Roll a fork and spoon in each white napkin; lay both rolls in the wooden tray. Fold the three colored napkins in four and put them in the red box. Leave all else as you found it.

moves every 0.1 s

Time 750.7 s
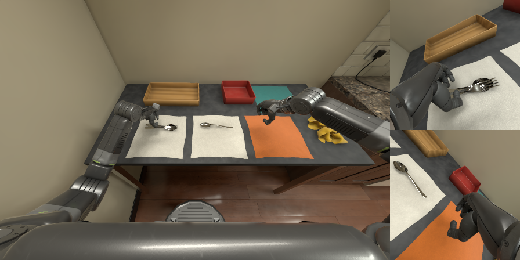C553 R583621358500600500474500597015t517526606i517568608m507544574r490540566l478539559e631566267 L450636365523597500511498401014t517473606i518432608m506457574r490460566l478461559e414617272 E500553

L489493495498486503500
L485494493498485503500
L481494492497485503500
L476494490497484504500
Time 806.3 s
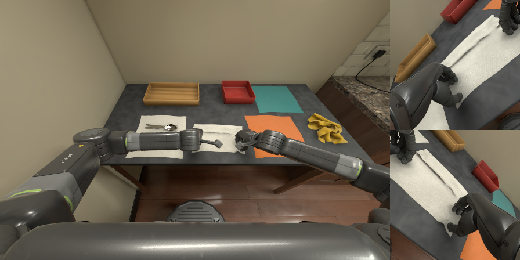C553 R558645334499600500482500598032t515523624i521570626m504570625r487570622l472572610e627582265 L505645335500600500483500401032t515477624i521430625m504430625r487430622l473428610e421592302 E500553

hold
L499500500
R500500500 L499501500
R500502500 L499502499
R499503499 L499502499
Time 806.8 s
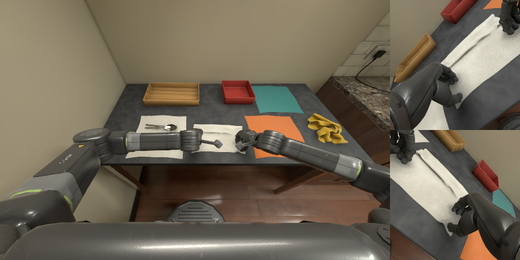C553 R559645334500600500482499598032t515523624i521570626m504570625r487570622l472572610e627582265 L505645335500600500483500401032t515477624i521430625m504430625r487430622l473428610e421592302 E500553

R499502499 L499502499
R499503499 L499503499t501496500i500501500m500501500r500504500l500504500
Ri500499500 Lt501489498i500505499m500503499r500505500l500505500
R499502499 Lt502482496i500508499m500504499
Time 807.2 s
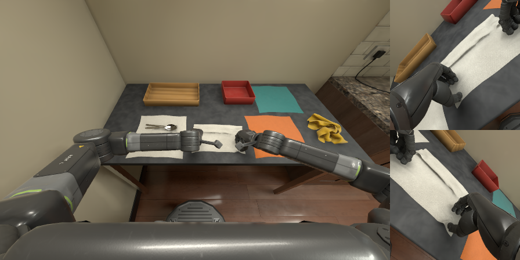C553 R559645334499600501482499598032t515524624i521570626m504570625r487570622l472572610e627583265 L505645335500600500483500401026t515473623i521432625m504432625r487433622l473431610e422592302 E500553

Lt501487497m500504499r500503500l500503500
Rt501500501 Lt500497500i500503500m500502500r500503500l500503500
Lt499515504i500492502m500496502r500495500l500495500
Li500490502m500495501
